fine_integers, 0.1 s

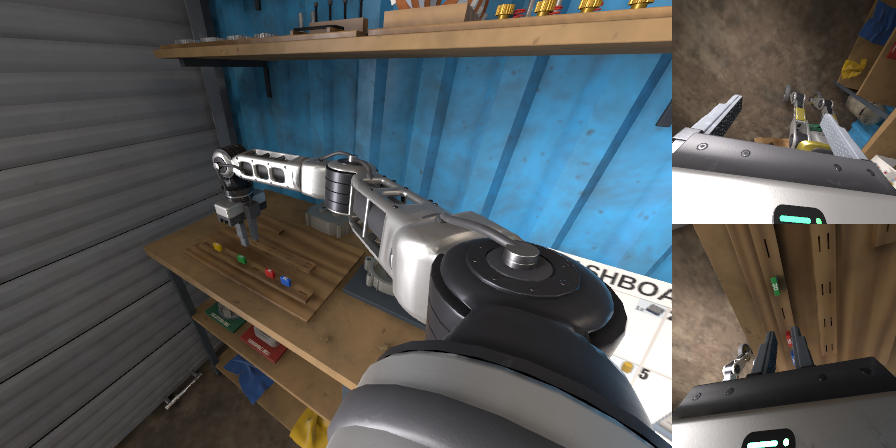R 562 -407 128, 0 0 -100, 0 -100 0, 21. L 341 301 354, 0 0 -100, 0 -100 0, 110. Base. Head -58 32. Camera 89 -76 506, 45 -72 -53, -85 -53 0
56240,-40717,12801,31405,-65,-13,2093,34083,30052,35377,31411,6,-20,11000,0,0,0,-10126,5592

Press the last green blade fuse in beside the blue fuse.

56152,-40720,12876,31405,-66,16,2093,33961,30052,35420,31414,4,3,11000,3552,0,16,-10108,5590
